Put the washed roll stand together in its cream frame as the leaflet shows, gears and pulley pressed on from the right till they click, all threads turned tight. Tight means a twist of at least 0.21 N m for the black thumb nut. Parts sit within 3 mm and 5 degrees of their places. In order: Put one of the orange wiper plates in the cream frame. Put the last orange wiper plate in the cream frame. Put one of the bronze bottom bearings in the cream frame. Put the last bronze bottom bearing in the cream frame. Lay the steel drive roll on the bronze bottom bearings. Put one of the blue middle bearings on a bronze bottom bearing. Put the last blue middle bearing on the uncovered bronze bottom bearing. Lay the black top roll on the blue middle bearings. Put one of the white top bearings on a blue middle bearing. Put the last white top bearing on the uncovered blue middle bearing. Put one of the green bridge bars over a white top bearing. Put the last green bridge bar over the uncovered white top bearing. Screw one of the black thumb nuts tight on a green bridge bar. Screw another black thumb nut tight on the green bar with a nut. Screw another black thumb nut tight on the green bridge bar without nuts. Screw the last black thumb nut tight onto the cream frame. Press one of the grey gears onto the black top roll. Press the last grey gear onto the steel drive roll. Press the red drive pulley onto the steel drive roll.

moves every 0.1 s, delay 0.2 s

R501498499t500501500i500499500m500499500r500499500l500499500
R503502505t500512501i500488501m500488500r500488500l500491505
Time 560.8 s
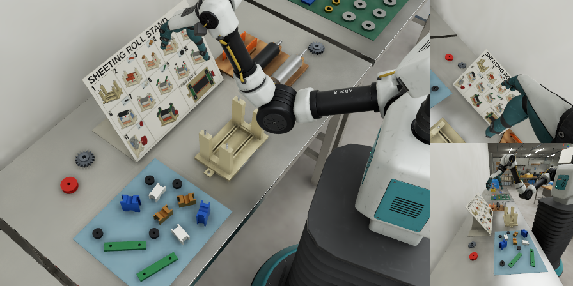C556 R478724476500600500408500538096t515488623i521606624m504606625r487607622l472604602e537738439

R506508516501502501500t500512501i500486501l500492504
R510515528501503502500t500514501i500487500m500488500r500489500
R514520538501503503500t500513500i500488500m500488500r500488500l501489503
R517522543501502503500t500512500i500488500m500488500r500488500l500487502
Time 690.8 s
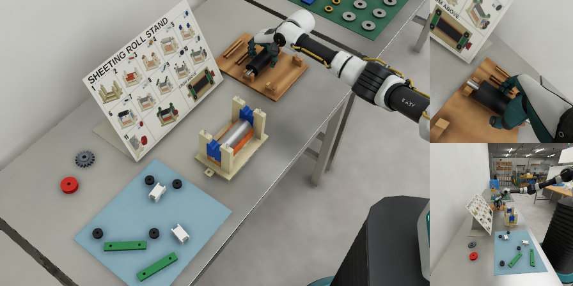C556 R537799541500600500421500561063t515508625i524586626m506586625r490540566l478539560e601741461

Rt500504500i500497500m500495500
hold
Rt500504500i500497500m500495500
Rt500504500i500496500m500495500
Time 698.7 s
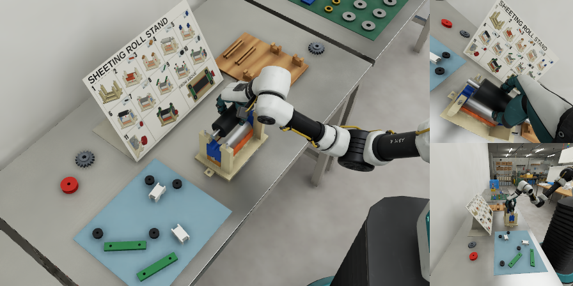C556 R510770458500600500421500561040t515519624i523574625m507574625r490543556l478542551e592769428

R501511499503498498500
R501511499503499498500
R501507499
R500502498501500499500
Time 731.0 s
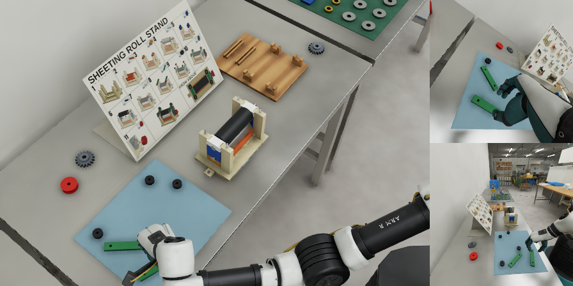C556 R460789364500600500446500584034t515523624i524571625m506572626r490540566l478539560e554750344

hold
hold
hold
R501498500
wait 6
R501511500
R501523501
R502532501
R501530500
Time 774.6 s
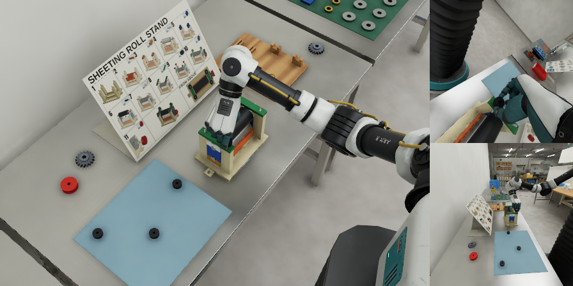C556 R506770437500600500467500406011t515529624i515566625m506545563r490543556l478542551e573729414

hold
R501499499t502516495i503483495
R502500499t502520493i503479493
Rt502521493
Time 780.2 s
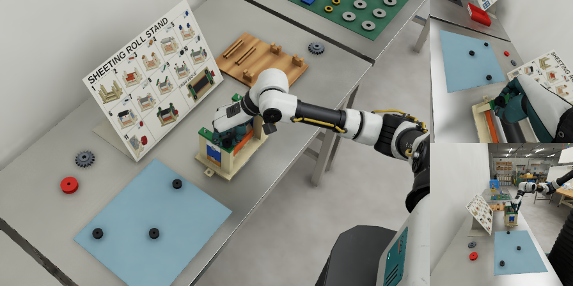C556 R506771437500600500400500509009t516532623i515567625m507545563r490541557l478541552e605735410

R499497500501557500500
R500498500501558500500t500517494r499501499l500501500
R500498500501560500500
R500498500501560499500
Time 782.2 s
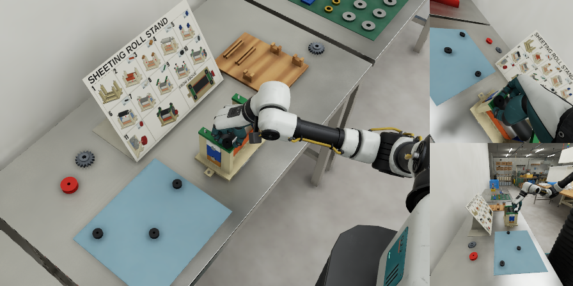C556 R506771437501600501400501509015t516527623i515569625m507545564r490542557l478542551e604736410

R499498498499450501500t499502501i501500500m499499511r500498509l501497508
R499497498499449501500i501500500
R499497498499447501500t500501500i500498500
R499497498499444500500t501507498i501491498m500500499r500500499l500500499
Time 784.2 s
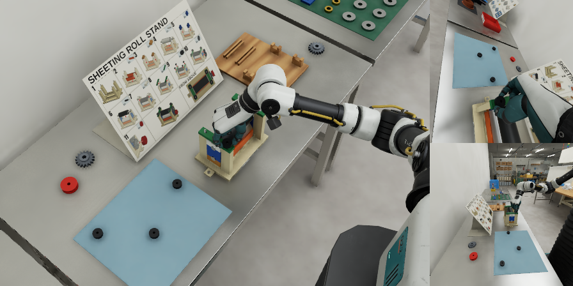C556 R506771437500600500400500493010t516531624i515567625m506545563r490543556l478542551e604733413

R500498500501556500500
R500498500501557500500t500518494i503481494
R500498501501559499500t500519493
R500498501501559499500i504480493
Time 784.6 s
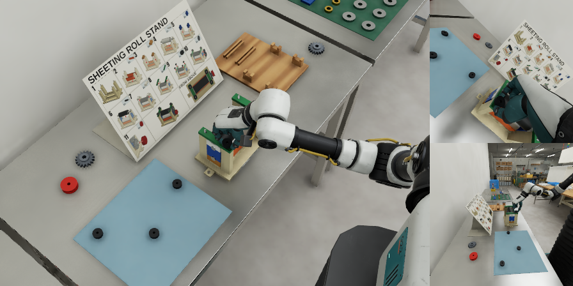C556 R506771436499600499423500564010t517531624i515566625m506545563r490543556l478542551e597747394

R501498501501560499500i503481494
R501498501501561499500t499518494i502484495
R501498500501560499500t500509498i501493498
R502498500501559499500t500501500i500501500
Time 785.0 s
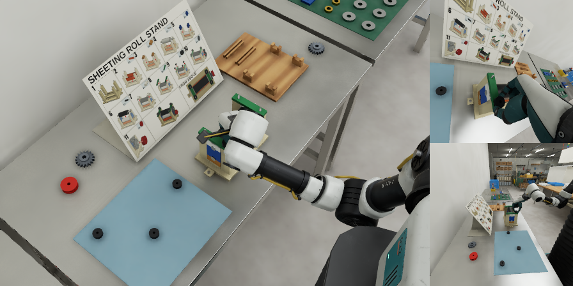C556 R505771437499600499495501600010t516529624i515565625m506545563r490543556l478542551e575751377

R502497500501527499500t501498500i500503500
R502498500500482499500i499503500
R502499500500450499500t501500499
R502498499501441500500i500499500
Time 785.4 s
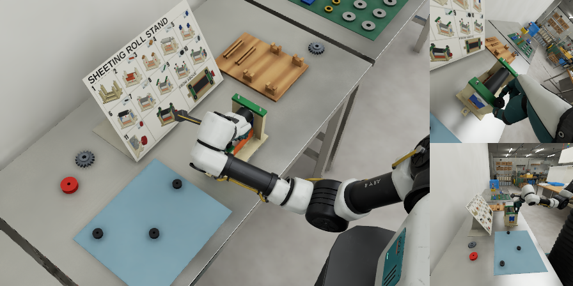C556 R505771437500600500530500595015t517526624i516568625m506545563r490543556l478542551e565748376

R501497499501439501500i500499500
R500497499500438501500t499502500
R499498498500439501500
R499498498500440501500
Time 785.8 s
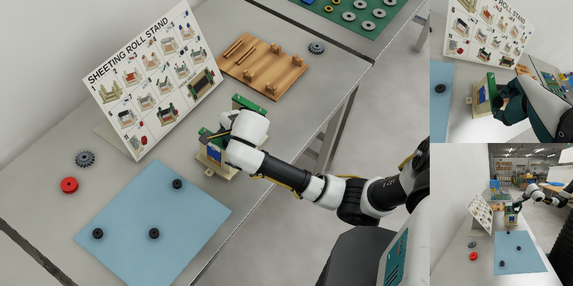C556 R506771437500600500451500587015t517526624i515567625m506545563r490543556l478542551e587751385

R499497497500442501500
R499497497500443501500
R499497497499446501500
R499497497499448501500
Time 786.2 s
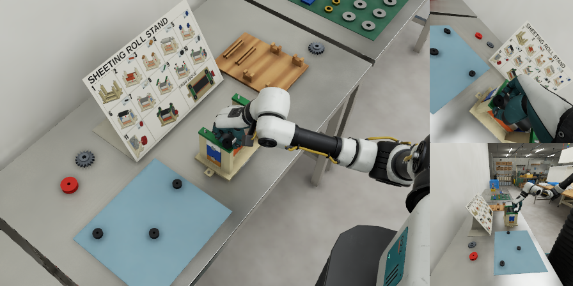C556 R506771437501600501403501525014t517527624i515569625m506545563r490543556l478542551e603739406

R499497498499450501500t498502500i500501500m500499511r500498510l501497509
R499497498499450501500t499503499i501496499l501497508
R499497498499449501500t500510497i502487497m500500506r500499505l501499504
R499497498499447501500t501517495i503479495m500501498r500500497l500501498
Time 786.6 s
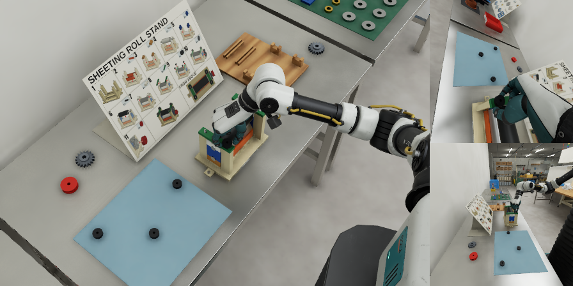C556 R506771437501600501409501458013t516529624i515571625m506543571r490541564l479539558e598730416

R500498498500444500500t501518495i503479494m500500497r500500497l501500497
R500497497500466500500m500500497r500500497l501501498
R501497498500509500500t501518494i503479493m500500497r500500497l501501498
R502498499500542500500t502520493i503481494m500500497l500500498
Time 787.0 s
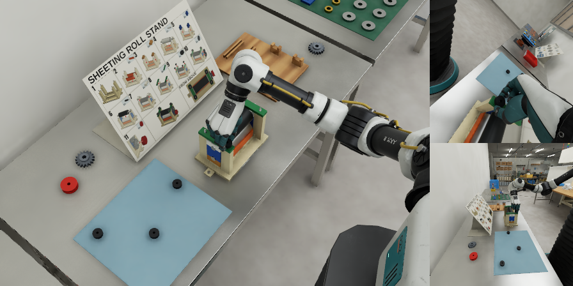C556 R505771437499600501455500411009t516531624i516566625m506544569r490541561l479539555e578730415

R503498499500553500500m500500497r500501497l500500498
R502498499499551501500
R500498498500550501500i502479493m500501497r500501498l500501498
R500498498500549501500
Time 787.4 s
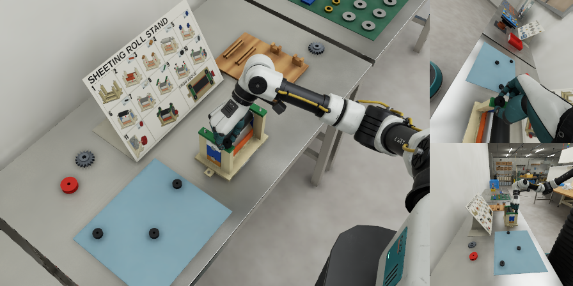C556 R506771437500600500411500454008t514532623i517567625m506544565r490541558l479540553e597730417

R500498498500550501500
R500498499500553500500i503480493r499501499l500501499
R499498499501555500500t503517494i503481494
R499498499501556500500
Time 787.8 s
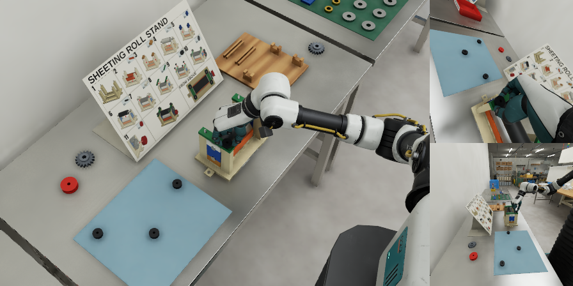C556 R506771437500600499402500522009t515532623i516567625m506545563r490542557l478541551e604738408

R500498499501558500500
R500498500501559499500t502519493i502480493
R499498500501560499500
R499498500501561499500
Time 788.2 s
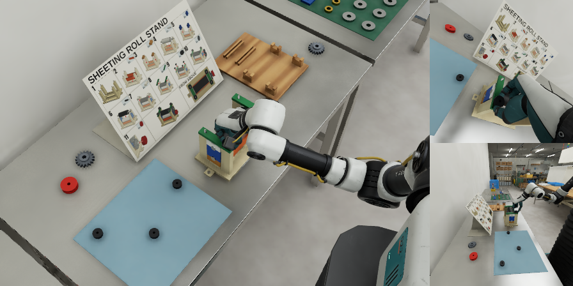C556 R506771437499600499447500585009t517531624i516566625m506545563r490542556l478542551e588751385

R500498500500560499500t501513496i501489497
R501498500500560499500t501503500i501499500
R501497500501542499500t501499500i501502500
R501497500501500499500t500498500i500503500
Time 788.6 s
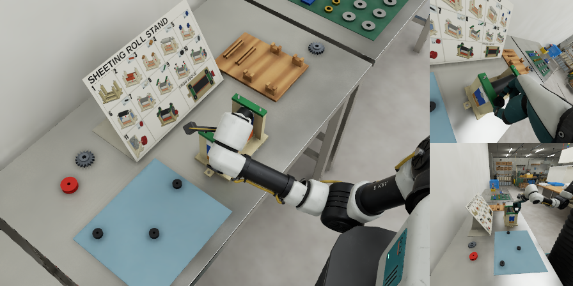C556 R506771437499600499528501596011t516529624i516566625m506545563r490542556l478542551e566749376

R501498500500462499500t501499499i500503500
R502499500500443500500i500501500
R502498499501439500500i500499500
R501498499501438500500t500502500
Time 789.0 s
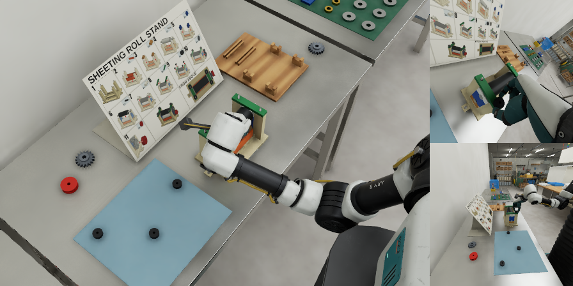C556 R506771437500600500500500600016t517526624i516569625m506545563r490542556l478542551e573751377

R499498499500438500500t499502500
R499498499500440501500t499499500m500499503r500499502l500499501
R499498498500441501500t499498500i500501500
R500498498500443501500l500500501
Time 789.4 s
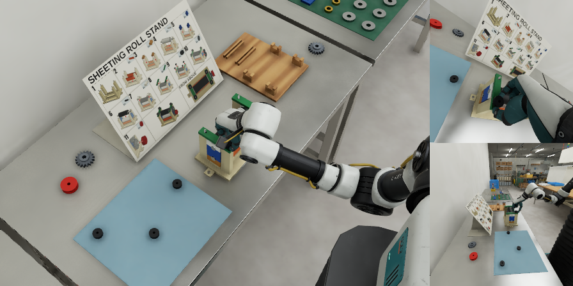C556 R506771437501600501426500567014t517527624i516568625m506544564r490542557l478541551e595748393

R500497498499444500500r500500501l501500501
R500497498499447500500i500499500
R499497498499449501500
R499498498499450501500t499503501i499501500m500500508r500499508l501498507
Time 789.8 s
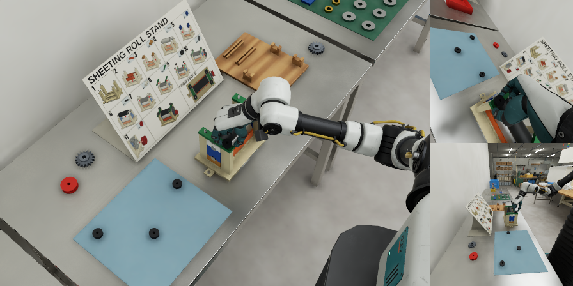C556 R506771437501600501400501497017t516525624i516570625m506544566r490541558l478541553e604734412

R499497499499450501500
R499497499499449501500l500499505
R499497499499445501500t499502499i500496499r500500501
R499497498499452500500t500509498i501488498m500500499r500500498l500501499
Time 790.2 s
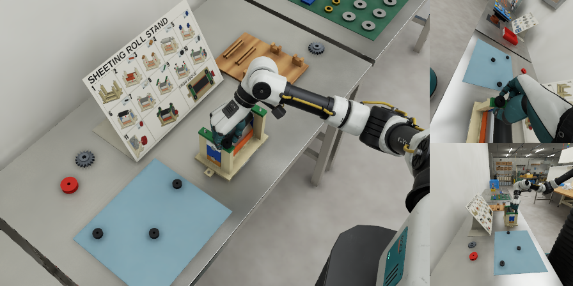C556 R506771437500600501425501434014t516528625i515571625m506543573r490540566l479539559e591730416

R499497497499490500500t500503500i500498500m500500501r500499500l501500500
R501497498500531500500t501510498i501492499m500500499r500500499l500500499
R503497499500550500500t501519494i502486496m500500497r500500497l500500497
R502498498500552501500t502522492i503481494l501500497
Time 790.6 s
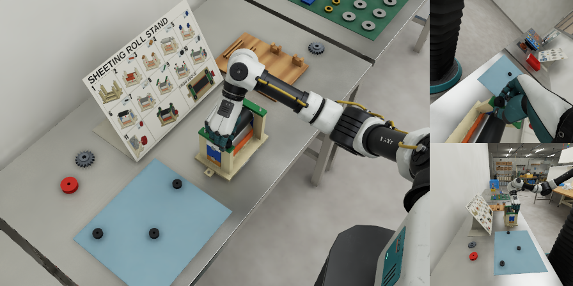C556 R505771437500600501438501421011t515530624i515568625m506543573r490540565l479539559e585730416

R500498498500551501500t503522493i503478493m500500497r500500497l501501497
R499497498500549501500t503520493m500500497r500500497l501501498
R499498498500549501500m500500497l500500498
R499498498500551501500m500500497r500501497l500500498
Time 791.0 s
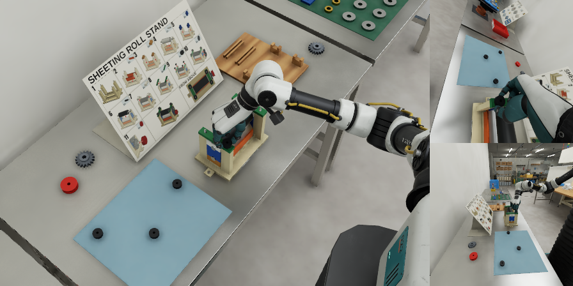C556 R506771437500600500402500480008t515532624i516568625m506544569r490540561l479540555e603732415

R499498499500554500500t503519493i503480493m500500497l500500498
R499498499501556500500
R499498500501558500500t502519494i502481494m500500497r500501498l500501498
R499498500501559500500t502521493i502480494m500501498
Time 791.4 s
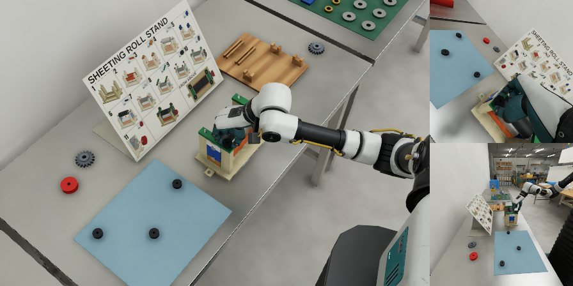C556 R506771437500600499414500550009t516532624i516567625m507544565r490541558l479540553e600744399

R499498500501560499500t501522492
R499498500501560499500t501522492m500501499r500501499l500501499
R499498500500560499500t501517495i502486496
R500498500500561499500t500507499i500495499
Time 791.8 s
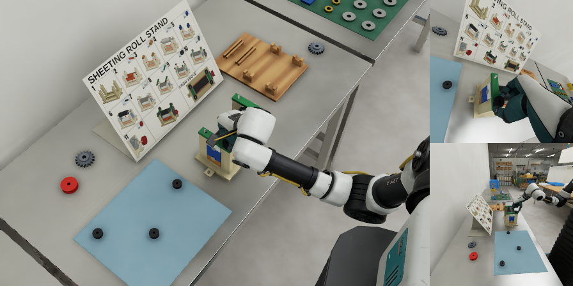C556 R506771436499600499478500598010t516531624i516566625m506545563r490542557l478541551e579752379

R500497501500558498500t501499500i500501500m500499501r500499501l500499501
R500497500501540498500t501498500i500504500
Rt501499499i500504500
R501498499500504499500i500502500
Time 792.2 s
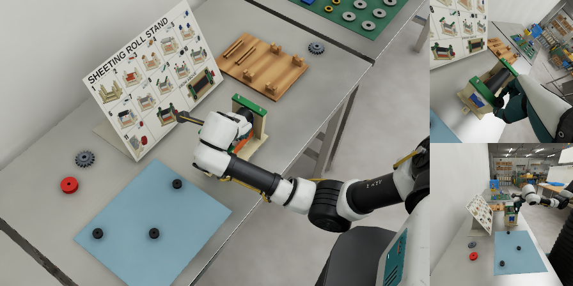C556 R506771437499600500549500587014t515526625i516567625m507544564r490541557l478541551e561746377

Ri500498500
R501498499t502502500
R500498499500489500500
R500499499500468500500
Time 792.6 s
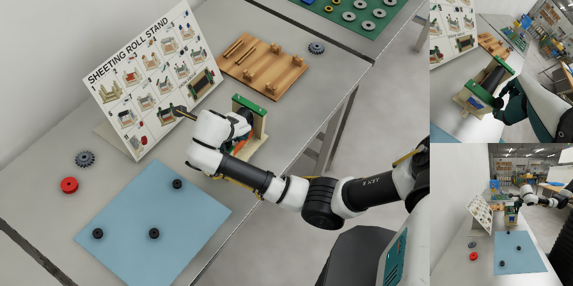C556 R506771437500600500553500585016t516525624i516568625m507544564r490541557l478541552e559746377

R501499499500450500500
R502498499500442500500t501502499
R502498499500440501500
R501498499501439501500
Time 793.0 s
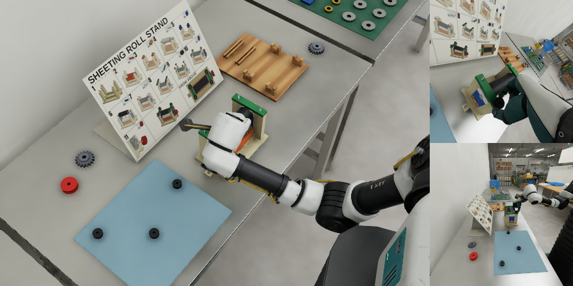C556 R506771437500600500497500600014t518526625i516567625m507544564r490541557l478541552e573751377

R500498499501440501500t499503500
R500498498500441500500t499502500
R500498498499442500500
R499498498499443500500t498502500
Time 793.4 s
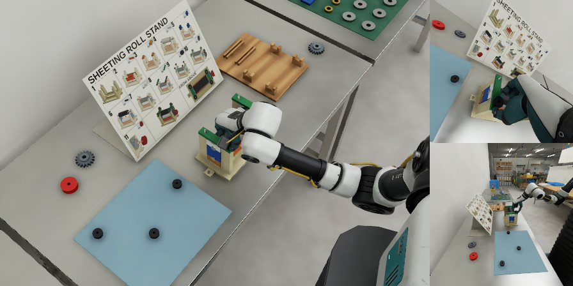C556 R506771437500600501424500565014t518527624i516567625m507544564r490541557l478541552e595748393

R499498498499445501500t499500500
R500498498499448501500t500499500
R500498498499451501500t498500500i499501500m500500502r500500502l501500502
R500498498499451500500t499505499i500495499m500500510r500499508l501498508
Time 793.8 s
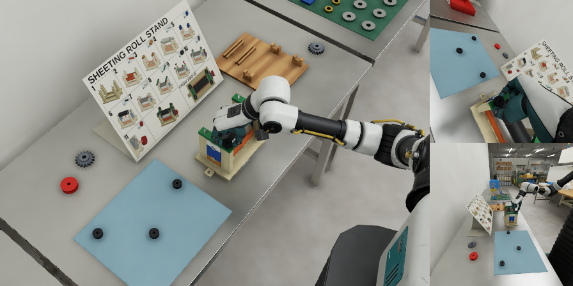C556 R506771437500600501400500495013t516528624i516569625m507544564r490541557l478541552e604734412

R500498499499450500500t500514497i501486497m500500507r500499506l501499505
R499498499499449500500t502521493i503479493m500500501r499501500l500500501
R500498499499445500500i503478493r500500497l501501497
R500497498499455500500t501519493i504478493m500500497r500500497
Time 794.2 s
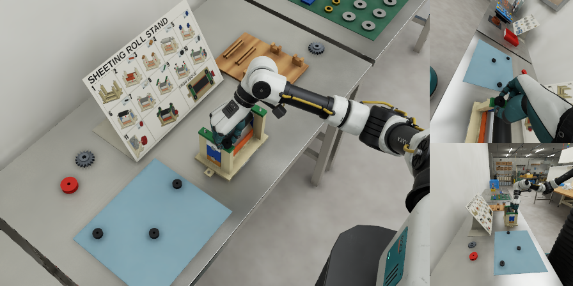C556 R506771437500600501426501433008t516532624i515568625m507544570r490541563l479539557e590730416

R500497498500495500500m500500497r500500497l501501498
R501497498500534500500t501520493m500500497l500500498
R503497498500552500500i502480494m500500497r500501497l500500498
R502498498500552500500
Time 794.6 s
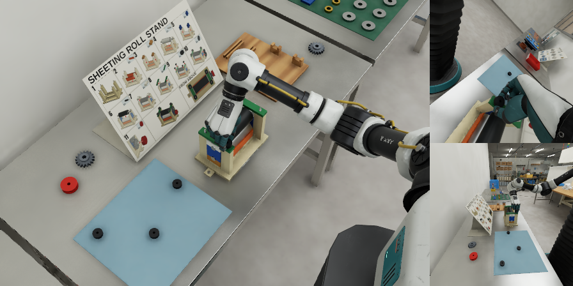C556 R505771437500600501437501422009t515531624i516566625m507544566r490541559l479540554e586730416

R500498499500550501500t504520493i502479493m500501498l500501498
R499498499500549501500t504517494i503480493r499501499
R499498499500550501500t504516495i503482495
R499498499501552501500t503515495i503483495m500501499r500501499l500501499
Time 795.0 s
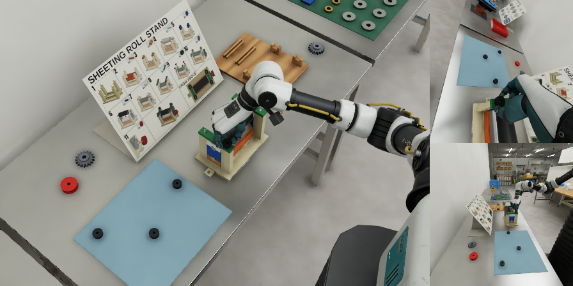C556 R506771437500600500402500481009t515532624i515567625m507544564r490542557l479541551e603732415

R499498499501554500500t502516495r500501499
R499498499501556500500
R499498500501557500500
R500498500501559500500
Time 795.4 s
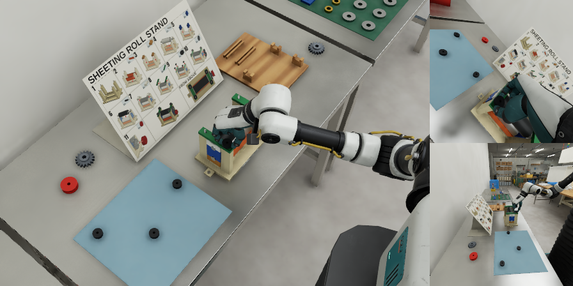C556 R506771437499600499415500552010t516531624i516567625m507545563r490543556l478542551e600745398

R500498500500560499500
R500498500500560499500
R500498500500560499500t500513496i501489497
R500498500501561499500t500505499i500497499
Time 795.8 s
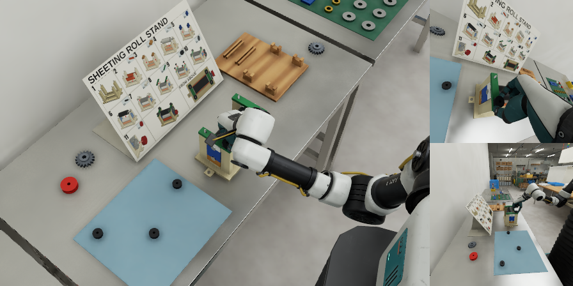C556 R506771437499600499480501598010t517530624i516566625m507545563r490543556l478542551e579752379

R500497500501553498500t500499500i500502500
R501497500501514498500t500498500i500504500
R501498500500471499500i500504500
R503499499500446500500i500501500
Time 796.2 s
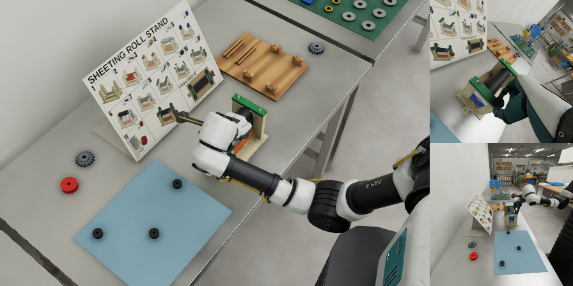C556 R505771437499600501540500592014t515527625i516567625m507545563r490543556l478542551e563747376

R502498499500440500500
R501498499500439500500t500502499
R499498499500439500500
R499499498500439500500
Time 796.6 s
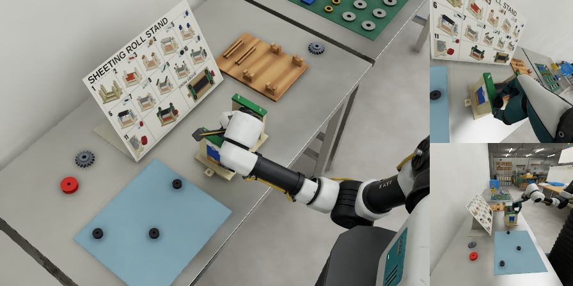C556 R506771437500600500465500594016t516526624i516569625m507545563r490543556l478542551e582751382

R499498498500440501500
R499498498500442501500
R500498498499443501500
R500498498499446500500
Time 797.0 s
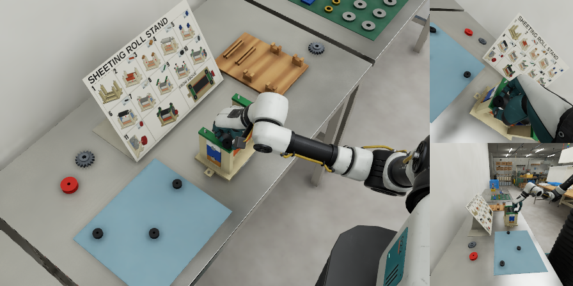C556 R506771437500600501408500538015t517527624i516569625m507545563r490543556l478542551e602742402

R499497498499449500500t500499500i500499500
R499497498499451501500t499498500i500501500m500498512r500497510l501497509
R499498498499450501500t499505499i501494499m500498511r500497509l501497508
R500498499499450501500t500513497i502486497m500499505r500499505l501499504
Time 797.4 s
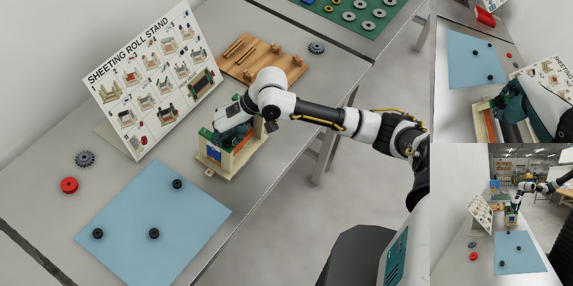C556 R506771437501600501405501468015t517527624i515570625m507544565r490542558l478541552e601731416

R499498498499446500500t501521494i503479494m500500497r500501498l500501498
R500497499499445500500i502480494r500500497l501500497
R500497498499477500500t501517494i502479493m500500497r500500497l500500498
R501497498500521500500t502518494m500500497r500500497l500501498
